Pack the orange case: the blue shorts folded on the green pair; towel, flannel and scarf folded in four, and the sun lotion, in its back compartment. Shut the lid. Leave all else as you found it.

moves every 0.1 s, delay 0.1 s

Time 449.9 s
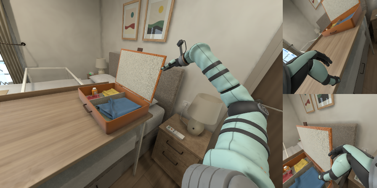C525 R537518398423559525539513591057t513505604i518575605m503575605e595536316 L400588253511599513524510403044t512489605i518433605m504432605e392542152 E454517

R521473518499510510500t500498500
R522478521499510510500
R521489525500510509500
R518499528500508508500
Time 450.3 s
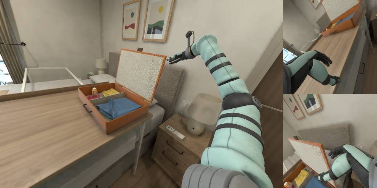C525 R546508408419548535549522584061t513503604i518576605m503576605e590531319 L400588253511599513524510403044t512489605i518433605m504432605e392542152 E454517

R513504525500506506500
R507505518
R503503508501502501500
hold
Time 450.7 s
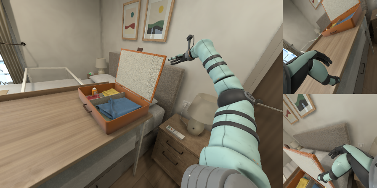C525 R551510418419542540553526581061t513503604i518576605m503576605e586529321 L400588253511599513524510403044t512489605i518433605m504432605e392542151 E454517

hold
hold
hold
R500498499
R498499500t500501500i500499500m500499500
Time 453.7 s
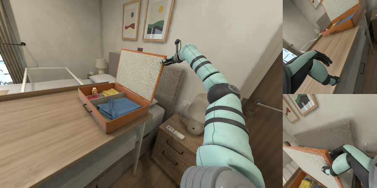C525 R539515427419542541554526580021t513523604i518556605m503559605e578527326 L400588253511599513524510403044t512489605i518433605m504432605e392542152 E454517

Rt500502500i500498500
Rt500497501i500501500
Rt500501500i500498499
Rt500498500i500501500m500498500
Rt500499500
Rm500498500
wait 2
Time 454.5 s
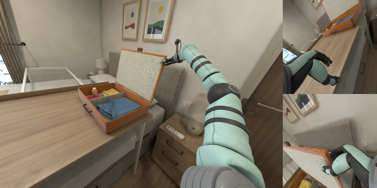C525 R539515427419542541554526580019t513524604i518555605m504555605e578527326 L400588253511599513524510403044t512489605i518433605m504432605e392542152 E454517

R501498497
hold
hold
R500498498
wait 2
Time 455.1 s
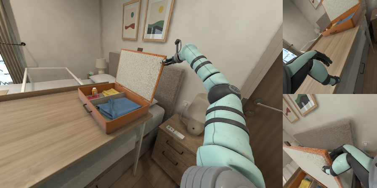C525 R539515426419542541553526580019t513524604i518555605m504555605e578527326 L400588253511599513524510403044t512489605i518433605m504432605e392542152 E454517

R497497495501500499500
R494496491503499499500
R492496489504499498500
R489496487504499498500i500498500
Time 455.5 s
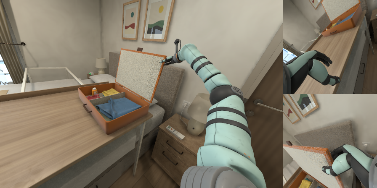C525 R537515425419542541553523581020t513524604i518557605m504556605e580528325 L400588253511599513524510403044t512489605i518433605m504432605e392542151 E454517

R487495485505499498500
R485496484506498497500m500498500
R484497483506498496500i500497499
R484497482506498496500
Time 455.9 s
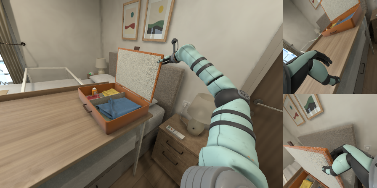C525 R531514418421542544553512584020t513524604i518556606m504556606e585530322 L400588253511599513524510403044t512489605i518433605m504432605e392542151 E454517

R483498481507498496500i500497499m500498499
R482499480507498496500
R482499480507498496500
R481500480507497496500m500498500
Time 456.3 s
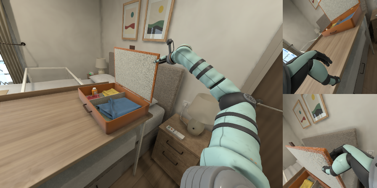C525 R523514411422542546551500586019t513524604i518556605m504555605e588532320 L400588253511599513524510403044t512489605i518433605m504432605e392542151 E454517

R481502479508497496500i499497500
R480503479508497495500
R480504479508497495500
R480505479508497495500
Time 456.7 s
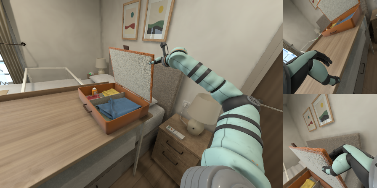C525 R516516403423542548548487587018t513524604i517554605m504554605e590532319 L400588253511599513524510403044t512489605i518433605m504432605e392542152 E454517

R481506479507497495500
R481507479507496495500m499500500e500504502
R482508480507496495500i501499499
R483508482507497495500m500501500
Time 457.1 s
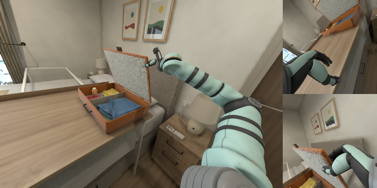C525 R507520394424542550542472587018t513524604i517554605m503554605e591534318 L400588253511599513524510403044t512489605i518433605m504432605e392542152 E454517

R485508484506498495500
R488507487505498496500i500499500
R493503492503498498500
hold
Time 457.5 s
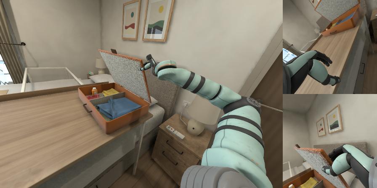C525 R502523389425543551537463585018t513524604i518555605m503555605e591534319 L400588253511599513524510403044t512489605i518433605m504432605e392542152 E454517

hold
hold
hold
R496502494502499498500
R491505490504498497500
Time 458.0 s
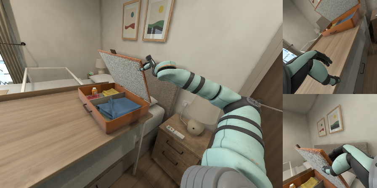C525 R501524388425543551536462585018t513524604i518555605m503555605e591534319 L400588253511599513524510403044t512489605i518433605m504432605e392542152 E454517

R488508486505498496500
R486511484506497495500i499500500
R484514483507497494500
R484515483507497494500t500498500i500502500m500502500
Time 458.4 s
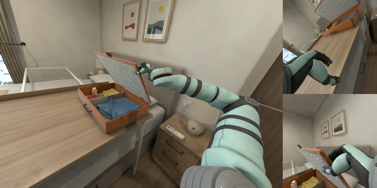C525 R496528383426544552531454583019t513524604i517555605m503555605e591534319 L400588253511599513524510403044t512489605i518433605m504432605e392542152 E454517

R485515484507496494500
R485516485507496494500m500502500
R485517486507497493500i500501500
R486519486507497493500
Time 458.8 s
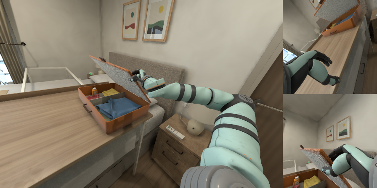C525 R488537376429545553521441578023t513522604i518557605m503558605e588533322 L400588253511599513524510403044t512489605i518433605m504432605e392542152 E454517

R486519485507496493500
R487520486507496493500
R488521487507496493500
R488522487506496493500i501499500
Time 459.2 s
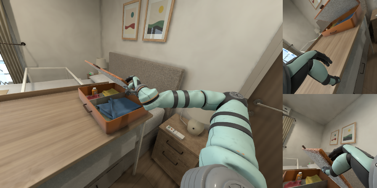C525 R483545371430546554511432572023t513522604i517558605m503558605e585533324 L400588253511599513524510403044t512489605i518433605m504432605e392542152 E454517

R489522489506497493500
R490522489506497493500m501499500
R490523489506496492500i500499500m500499500e486498508
R491523490506496492500e485498508
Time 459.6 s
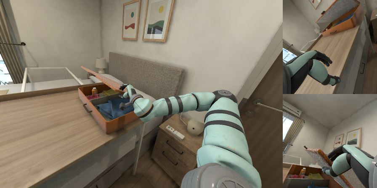C525 R478556366433549556500425566023t513522604i518558605m504558605e580534327 L400588253511599513524510403044t512489605i518433605m504432605e392542152 E454517

R492522491506497493500e486501509
R493522492505497493500e486505509
R494521493505497493500e487504508
R496520494505498494500i499499499e487504508
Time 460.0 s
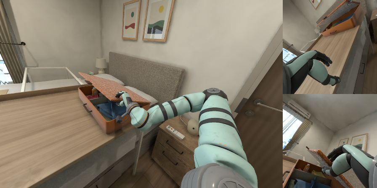C525 R474567362436551557487419558022t513522604i518557605m503557605e573534331 L400587253511599513524510403044t512489605i518433605m504432605e392542151 E454517

R496519495504498494500
R497517496504498494500
R498515497504498495500
R498514497503498496500
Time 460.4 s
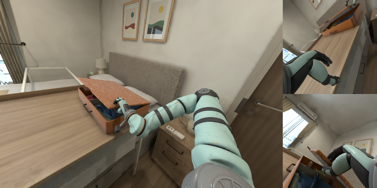C525 R473576361439553559478417552022t513522604i517557605m503557605e569536334 L400588253511599513524510403044t512489605i518433605m504432605e392542152 E454517

R498513497502498496500i500500501
R499511497502499496500
R500509498502499496500
R499507498502499497500i501500500
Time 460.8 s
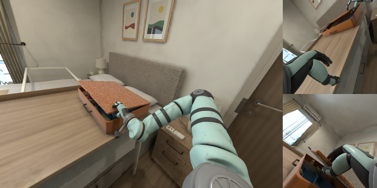C525 R472582360441554559472417548022t513522604i517557606m503557605e567538336 L400588253511599513524510403044t512489605i518433605m504432605e392542152 E454517

R500504499
hold
hold
hold
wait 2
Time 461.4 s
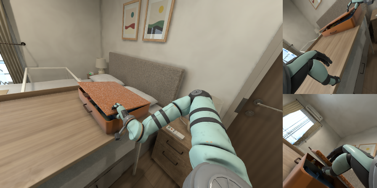C525 R472583360441555559471417548022t513522604i518557605m503557605e566539336 L400588253511599513524510403044t512489605i518433605m504432605e392542152 E454517

R501499500501500500500
hold
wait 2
R501500499500500499500t500499500
R500501499500499497500i500501500m500501500
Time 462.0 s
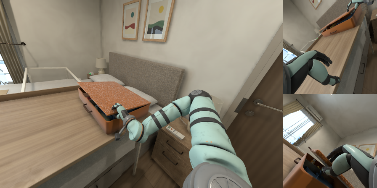C525 R472583360441554560471417547022t513522604i518557605m503557605e566539336 L400588253511599513524510403044t512489605i518433605m504432605e392542152 E454517

R500503498499499495500
R501503498499500494500t500499500m500501500
R501503498500500494500i499501500
R501503497500499493500t500498500i499501500m500501500
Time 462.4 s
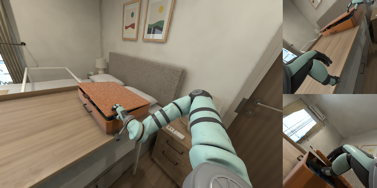C525 R472585360444559559465419547024t513521604i518558606m503558605e566538336 L400588253511599513524510403044t512489605i518433605m504432605e392542152 E454517

R501502497498499493500
R502500498496500494500t500498500i500501500m500502500
R502499498495500495500e500491497
R502499498495500495500t500498500i500502499m500502500
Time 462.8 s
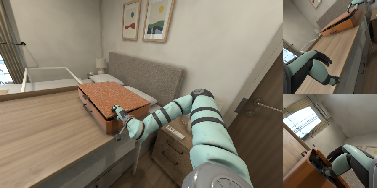C525 R472587359451566556456425550028t512519604i517560606m503560605e567535335 L400588253511599513524510403044t512489605i518433605m504432605e392542152 E454517

R502499498494500495500
R503498498494500495500t500497501i500502500m500502500
R503498498495500495500t500497500
R502499498495500495500t500497500i500502500m500503500
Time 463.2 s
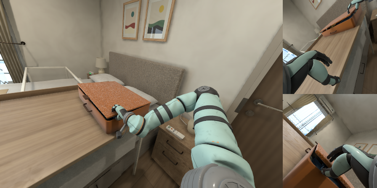C525 R474587358456575550451433556033t512517605i517563605m503562605e569533333 L400587253511599513524510403044t512489605i518433605m504432605e392541151 E454517

R502500498494500495500t501498500
R503500498494500495500t501498500i500502500
R503500498496500497500t500498500m500501500
R502500498497500498500
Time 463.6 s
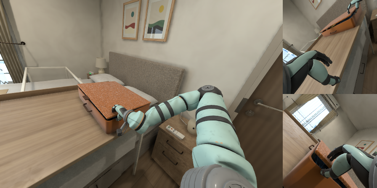C525 R475588357462582544446442561038t513514604i518565605m503565606e571532332 L400587253511599513524510403044t512489605i518433605m504432605e392541151 E454517

R501499498t500499500
hold
hold
R501500499
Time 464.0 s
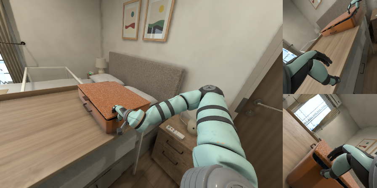C525 R475588357463583542445444562040t513513604i518565605m503566606e571532332 L400587253511599513524510403044t512489605i518433605m504432605e392541151 E454517

R501501499
R501502499
R501503499
R501503499
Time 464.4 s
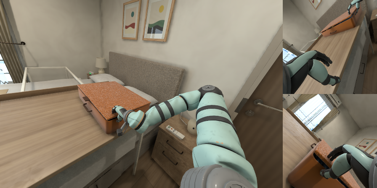C525 R475589357463583542445444562040t513513604i518566605m503566606e570532332 L400587253511599513524510403044t512489605i518433605m504432605e392541151 E454517

R501503499m501500499
R501503499
R501503499
R501502499
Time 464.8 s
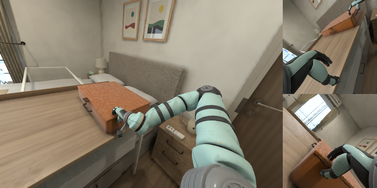C525 R475591357463583542445444562040t513513604i518566605m504566605e570532333 L400587253511599513524510403044t512489605i518433605m504432605e392541151 E454517

R501501499
Rm500499501
hold
Rm499498501
hold
R501500500t500498500i500501500m499499500 Li500499500m500499500
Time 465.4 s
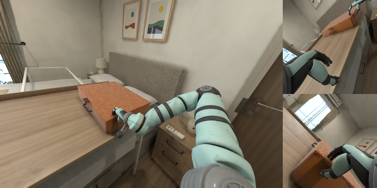C525 R475591357463583542445444562041t513513604i518566605m503567605e569533333 L400587253511599513524510403044t512489605i518433605m504432605e392542152 E454517

R502496499
R504491498t500497500i500502500m500501500 Lt500502500i500497500m500498500
R506485497t500496500i500503500m500503500 Lm500498500
R507482495t500498500 Lt500503500m500498500
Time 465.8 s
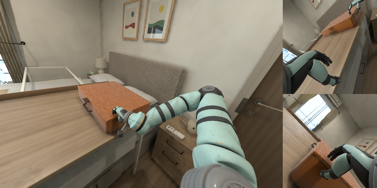C525 R476589356463583542445444562044t513511604i518568605m503567605e571532332 L400587253511599513524510403046t512490605i518431605m504431605e392541151 E454517

R508482493500500499500t500495500i500505500m500506500 Lt501504500i500496500m500496500
R509482494499500499500t500498500i500502500m501503500 L501498498t501503500i500498500m500498500
R510484494t500494500i500506500m501506500 L501497498t500505500i500495500m500495500
R511485493499500499500t500498500i500502500m500502500 L502497498t500503500i500497500m500497500
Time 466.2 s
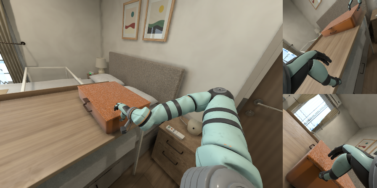C525 R480581354464584541445445563053t512506605i518572605m504573605e579532328 L401587253511599513524510403055t513494605i518427605m504427605e392541151 E454517

R511485492t500493500i500507500m500506500 L502497498t500506500i500494500m500494500
R512485492t500497500i500502500m500502500 L502496498t500503500i500497500m500497500
R512487493499500499500t500493500i500507500m500507500 L502496498t500507500i500494500m500494500
R511489495 L502497498m500495500
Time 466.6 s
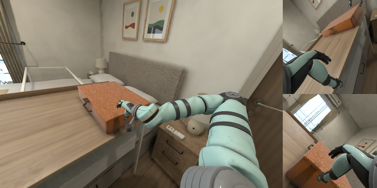C525 R485576351465585540444447564065t512501605i518578606m504578605e586534323 L401586252511599513523510403066t513500605i518421605m503421605e393541151 E454517

R508491495t500497500i500502500m500503500 L502498498t500503500m500497500
R504494497499500500500t500495500i500504500m500505500e505506499 L502497498t500504500i500496500m500496500
L502496497m500496500
L502498498m500497500
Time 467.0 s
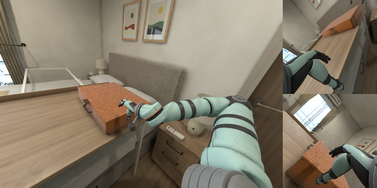C525 R487574350465585539444448564076t512495605i518584606m503584606e589534322 L402586252511599513524510403076t513505605i518416605m503417605e393540151 E454517

hold
hold
hold
hold
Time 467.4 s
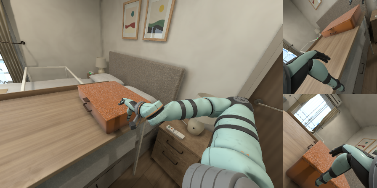C525 R487573349465585539444448564079t512493604i518585605m503585606e590536321 L402584251511599513524510403079t513507604i518415605m503415605e393540150 E454517

R501499499
hold
L500499499
R501499499
hold
L501499499
hold
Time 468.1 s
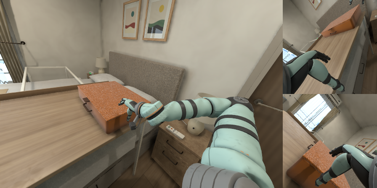C525 R487573349465585539444448564079t512493604i518585606m503585606e590536321 L402585251511599513524510403079t513507604i518415605m503415605e393540150 E454517

B496500500
B484500500
B469500500
B456500500
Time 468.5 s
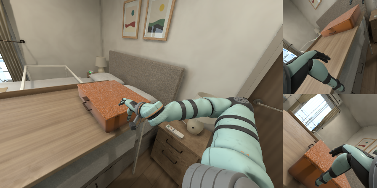C525 R488574348466586539444448565079t512493604i518585606m503585606e593536318 L403585250512599512523509403079t513507604i518415605m503415605e396539147 E454517

B450500500
B452500500
B461500500
B475500500
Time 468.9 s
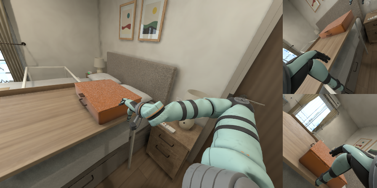C524 R487573349464585539444447564079t512493604i518585606m503585606e586537324 L402584252510599514524511403079t513507604i518415605m503415605e390540152 E454517

hold
hold
hold
hold
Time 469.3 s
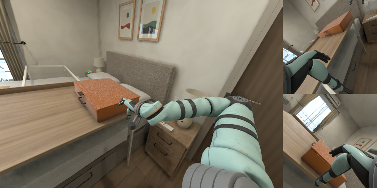C525 R487574349465585539444448564079t512493604i518585606m503585606e589536321 L402585252511599513524510403079t513507604i518415605m503415605e393540150 E454517

hold
hold
hold
hold
